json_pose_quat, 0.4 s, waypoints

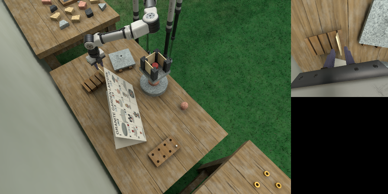R 779 -123 132, -1 -1 -100, -92 38 0, 29. Base. Camera 1306 448 1042, -42 -18 -89, -40 92 0
{"arm": {"position": [0.779, -0.123, 0.132], "rotation": [0.005, 0.555, -0.832, 0.002], "gripper": 0.029}, "base": [0.000, 0.000, 0.000]}

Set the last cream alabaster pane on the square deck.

{"arm": {"position": [0.779, -0.124, 0.082], "rotation": [0.000, 0.555, -0.832, 0.000]}}
